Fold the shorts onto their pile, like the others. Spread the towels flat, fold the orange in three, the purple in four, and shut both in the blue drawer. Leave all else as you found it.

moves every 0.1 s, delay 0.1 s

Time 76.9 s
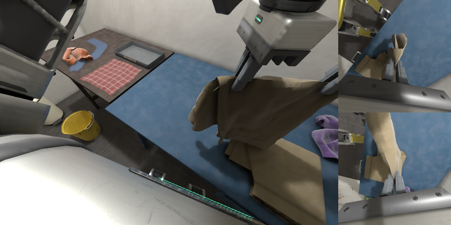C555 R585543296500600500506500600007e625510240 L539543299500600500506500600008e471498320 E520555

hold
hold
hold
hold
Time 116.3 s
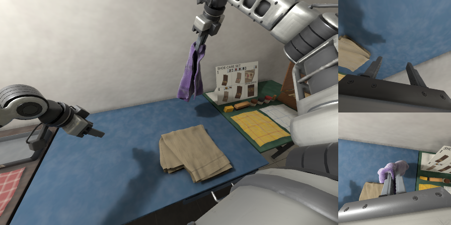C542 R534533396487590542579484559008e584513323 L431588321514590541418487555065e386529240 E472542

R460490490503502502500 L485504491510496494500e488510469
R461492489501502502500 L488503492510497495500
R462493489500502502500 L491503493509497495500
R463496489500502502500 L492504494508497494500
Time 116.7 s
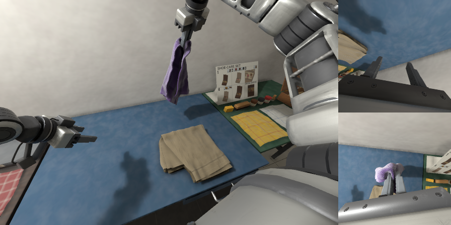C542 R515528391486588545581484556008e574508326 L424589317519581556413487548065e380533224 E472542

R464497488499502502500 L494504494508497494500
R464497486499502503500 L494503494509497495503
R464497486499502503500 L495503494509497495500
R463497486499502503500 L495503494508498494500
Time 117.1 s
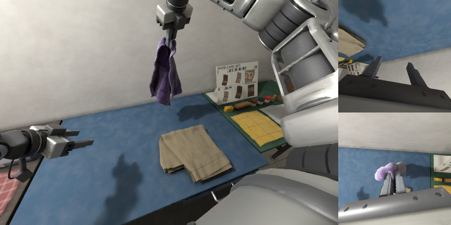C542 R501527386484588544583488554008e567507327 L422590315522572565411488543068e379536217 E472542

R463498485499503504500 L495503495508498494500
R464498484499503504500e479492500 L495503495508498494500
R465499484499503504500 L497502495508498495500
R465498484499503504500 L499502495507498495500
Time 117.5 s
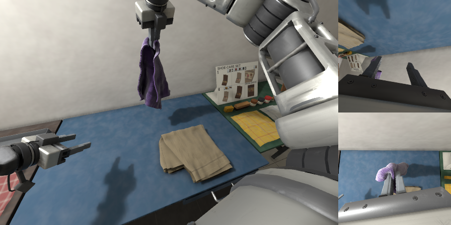C542 R483526379481588544586494550008e555503328 L420592312526561575408491539068e379540207 E472542

R466500484498503504500 L499503496507498494500
R468500483498503504500 L499503496507498494500
R470500479497503503500 L499503496507498495500
R472500475496503503500 L500501496507498495500
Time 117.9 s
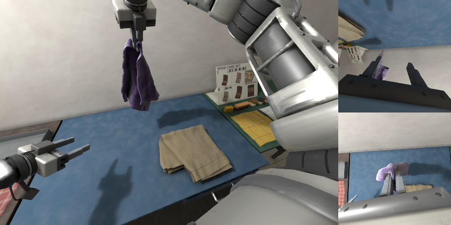C542 R469526371479588541589500546008e545502327 L420593311528550582407495535068e380544201 E472542

R473501472495503503500 L501502496507498495500
R475501470494503503500 L501502496507499495500
R478501471494503503500 L500502497506499495500
R482501474495502502500 L500501498505499496500
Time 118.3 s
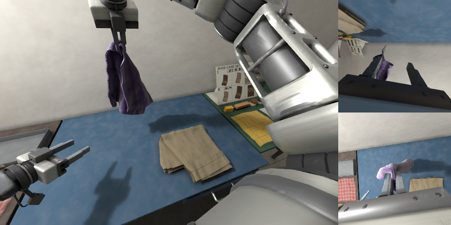C542 R459526359476591535591507542008e538501325 L420594309530540587406498533068e381549197 E472542

R486502480496501502500 L501501498503499497500
R491501486497501501500 L500501498502500498500
R496500493
R499499498 L500500500501500500500
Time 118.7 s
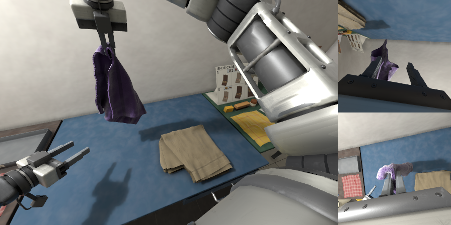C542 R454527352476592532591510540008e535501325 L420594308531536588405500533068e382552195 E472542

hold
R500500500
L500500500
hold
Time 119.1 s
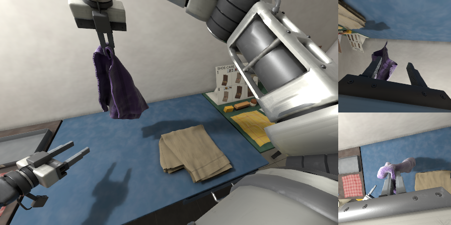C542 R454527352476592532591510540008e535501325 L420594308530535589405500532068e382552194 E472542

hold
hold
hold
hold
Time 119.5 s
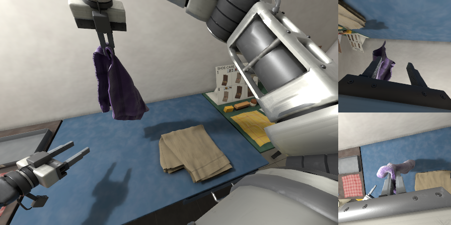C542 R454527352476592532591510540008e535501325 L420594308530535589405500532068e382553194 E472542

E514492
E541477
E572461
E590452
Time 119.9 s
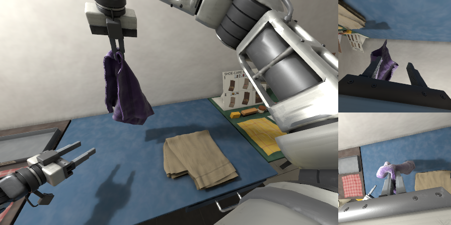C537 R471528357480592535596510527008e547502319 L432596318542535584411500545068e379554210 E480538

E586454
E561467
hold
hold
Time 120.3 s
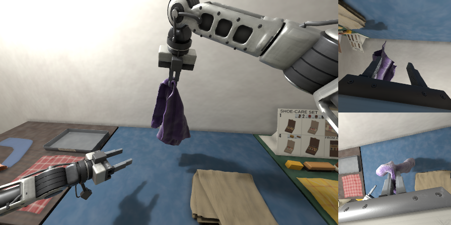C528 R509531360491592539599510499008e571506301 L460599334564535568427500569068e378557246 E496529

hold
hold
hold
hold
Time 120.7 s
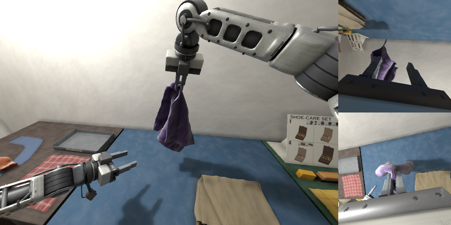C528 R512532359492592539599510496008e573506300 L463599335566535566429500570068e379558249 E498528

hold
hold
hold
hold
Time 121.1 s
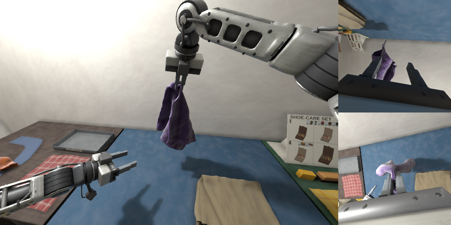C528 R512532359492592539599510496008e573506300 L463599335566535566429500570068e379558249 E498528

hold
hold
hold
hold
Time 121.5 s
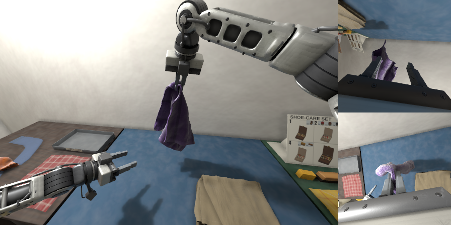C528 R512532359492592539599510496008e573506300 L463599335566535566429500570068e379558249 E498528

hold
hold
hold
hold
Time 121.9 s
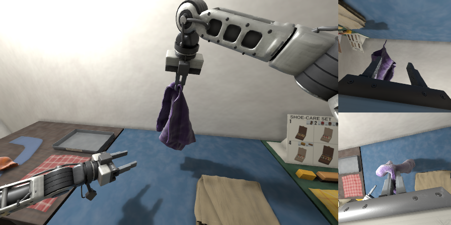C528 R512532359492592539599510496008e573506300 L463599335566535566429500570068e379558249 E498528

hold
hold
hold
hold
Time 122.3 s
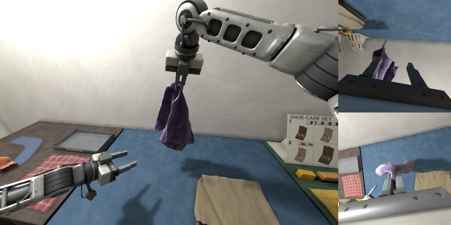C528 R512532359492592539599510496008e573506300 L463599335566535566429500570068e379558249 E498528

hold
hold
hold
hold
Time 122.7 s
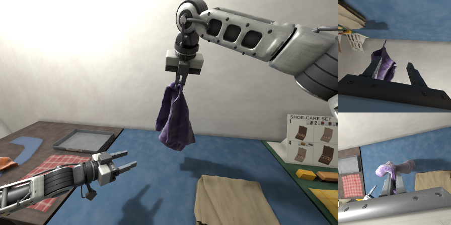C528 R512532359492592539599510496008e573506300 L463599335566535566429500570068e379558249 E498528

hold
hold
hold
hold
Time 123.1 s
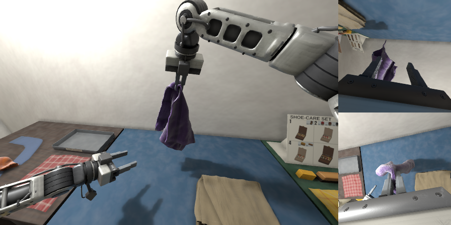C528 R512532359492592539599510496008e573506300 L463599335566535566429500570068e379558249 E498528

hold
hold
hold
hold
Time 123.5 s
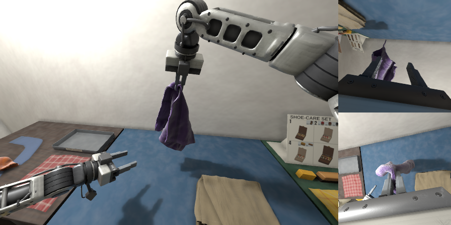C528 R512532359492592539599510496008e573506300 L463599335566535566429500570068e379558249 E498528

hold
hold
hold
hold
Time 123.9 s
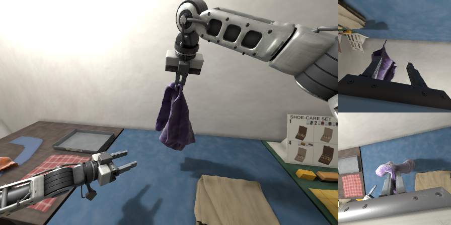C528 R512532359492592539599510496008e573506300 L463599335566535566429500570068e379558249 E498528

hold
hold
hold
L502499501500501500500
L505499503500503499500
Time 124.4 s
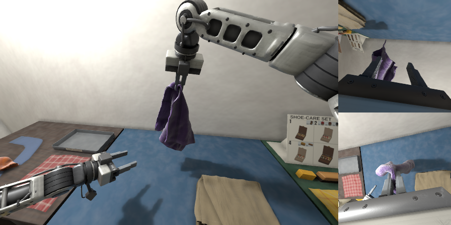C528 R512532359492592539599510496008e573506300 L463599335566535566429500571068e379557249 E498528

L510498505501505498500
L513497506501506497495
L515496507501507496500
L515495508502508496493
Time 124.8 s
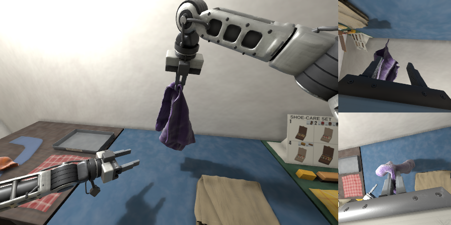C528 R512532359492592539599510496008e573506300 L467598337572532561435501576063e381554257 E498528

L516495508502508496500
L517495508502508496497
L517495508502508496500
L516494508502508495496
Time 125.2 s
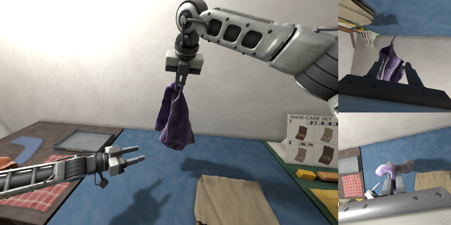C528 R512532359492592539599510496008e573506300 L474596341581525553445503583056e385550266 E498528

L516494508503508495500
L516494509503507495497
L516495509503507494500
L516495508504507494497
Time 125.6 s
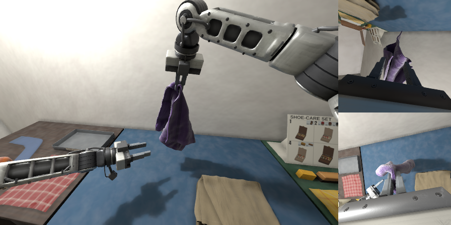C528 R512532359492592539599510496008e573506300 L481593344588517544455503589049e390551274 E498528

L516495508504507494500
L516494509504506494497
L514495508503505494500
L512496506503504495500
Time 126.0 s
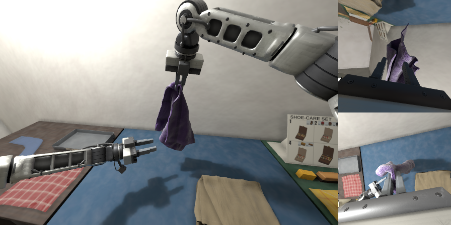C528 R512532359492592539599510496008e573506300 L488591348593506536464501593043e396554280 E498528

L509496505503503496500
L506497503502502497500
L503499502
hold
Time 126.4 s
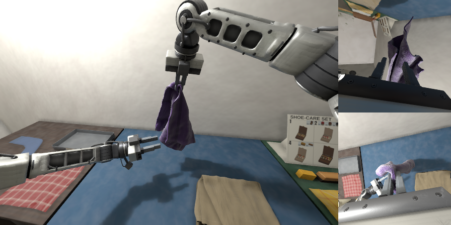C528 R512532359492592539599510496008e573506300 L491590350595500532468500595043e400556283 E498528

L500500500
hold
hold
L503500501
L506500501500501500497
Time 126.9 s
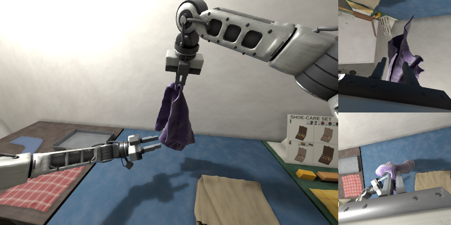C528 R512532359492592539599510496008e573506300 L492590350595500532468500595043e400556283 E498528

L509500502
L512500503
L515500504
L517501504
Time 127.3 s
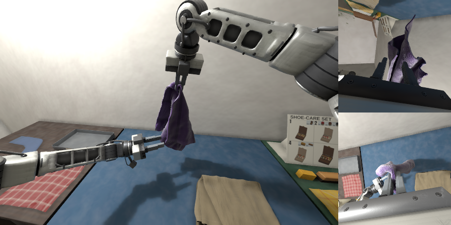C528 R512532359492592539599510496008e573506300 L496590351595500531469500595040e402556285 E498528

L517501505
L517500505500499500497
L515499504500500500497
L513500503500500500500
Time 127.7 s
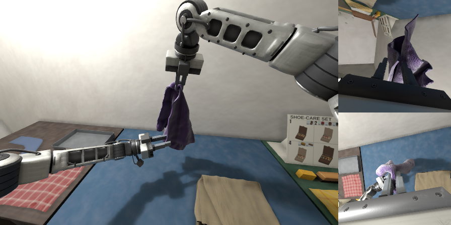C528 R512532359492592539599510496008e573506300 L504590353595500531469500595037e408559288 E498528

L510500503
L507500502
L504500501
hold
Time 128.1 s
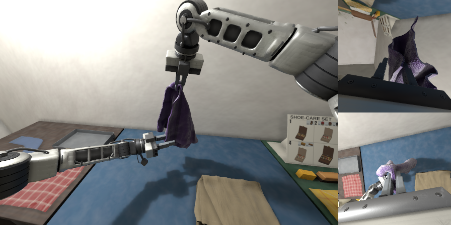C528 R512532359492592539599510496008e573506300 L508590354595500531469500595037e410559290 E498528

hold
hold
hold
hold
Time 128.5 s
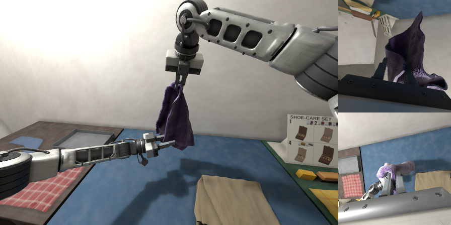C528 R512532359492592539599510496008e573506300 L508590354595500531469500595037e410559290 E498528

hold
hold
L500500500500500500463
hold
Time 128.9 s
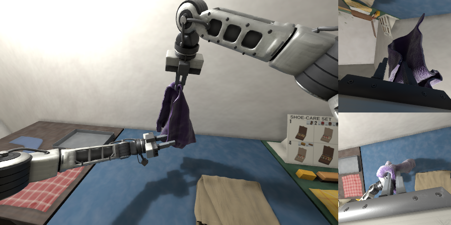C528 R512532359492592539599510496008e573506300 L507590354595500531469500595017e410559289 E498528

hold
hold
hold
hold
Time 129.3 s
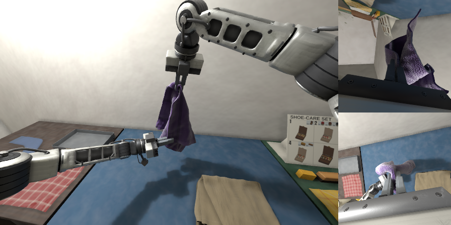C528 R512532359492592539599510496008e573506300 L507590354595500531469500595003e410559289 E498528

hold
hold
hold
hold
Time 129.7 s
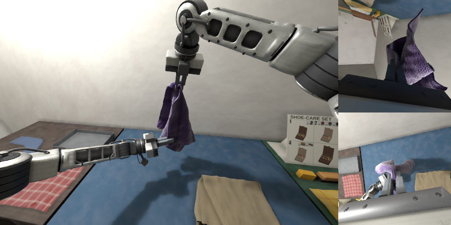C528 R512532359492592539599510496008e573506300 L508590354595500531469500595003e410559290 E498528

hold
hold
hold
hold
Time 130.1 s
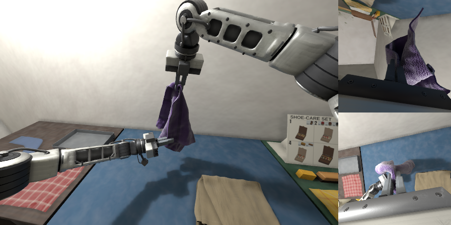C528 R512532359492592539599510496008e573506300 L508590354595500531469500595003e410559290 E498528

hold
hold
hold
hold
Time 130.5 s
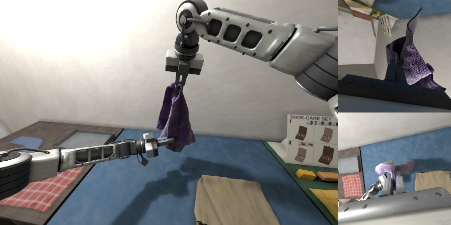C528 R512532359492592539599510496008e573506300 L508590354595500531469500595003e410559290 E498528

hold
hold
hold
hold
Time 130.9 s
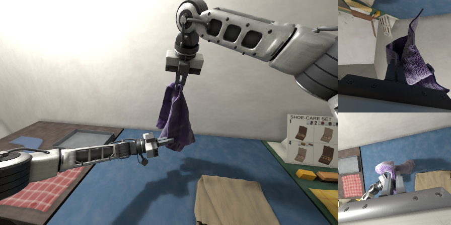C528 R512532359492592539599510496008e573506300 L508590354595500531469500595003e410559290 E498528

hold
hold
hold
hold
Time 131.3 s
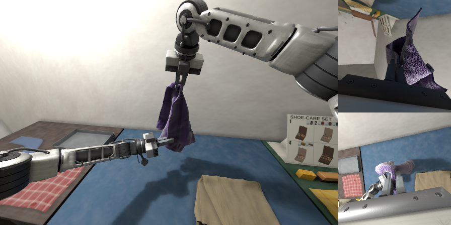C528 R512532359492592539599510496008e573506300 L508590354595500531469500595003e410559290 E498528

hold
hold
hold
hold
L495498500501499502500
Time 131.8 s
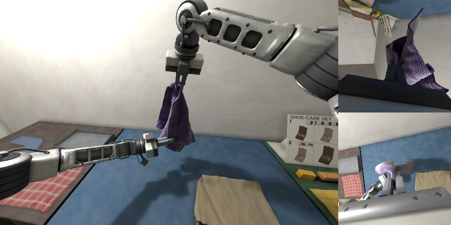C528 R512532359492592539599510496008e573506300 L508590354595500531469500595003e410559290 E498528

L490496501502499505500
L484493501502498508500
L480491502503497510500
L476489502504497513500
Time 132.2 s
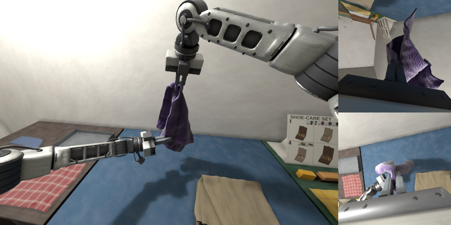C528 R512532359492592539599510496008e573506300 L502588354594507534466495594003e405553288 E498528

L474487502504497515500
L473485502504497515500
L474485502505497515500
L476484503505498515500
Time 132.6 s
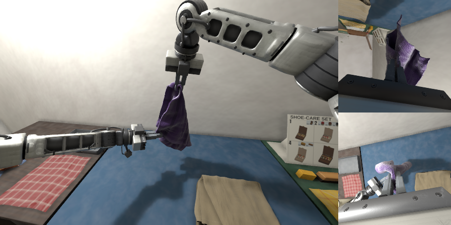C528 R512532359492592539599510496008e573506300 L491582355589525539464482592003e398538284 E498528

L477483503504498515500
L479483502504498516500
L480482502504498516500
L480481502504499516500
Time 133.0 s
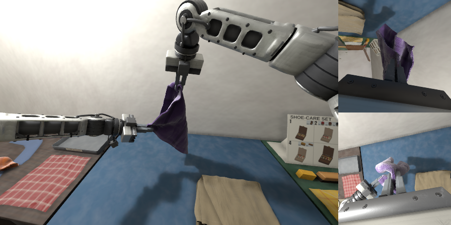C528 R512532359492592539599510496008e573506300 L482576356581539543467470589003e397524282 E498528

L480480502504499516500
L481479502504499516500
L482478502504500516500e512464487
L484477501503500516500e506475487
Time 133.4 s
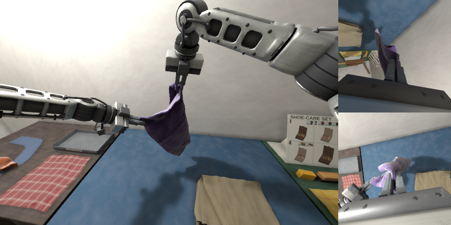C528 R512532359492592539599510496008e573506300 L473566357568556548475456586003e402500276 E498528

L485477502503500516500e504481487
L487476502503500516500e506481488
L488475502503500516500e509481489
L489473502502500515500e511480490
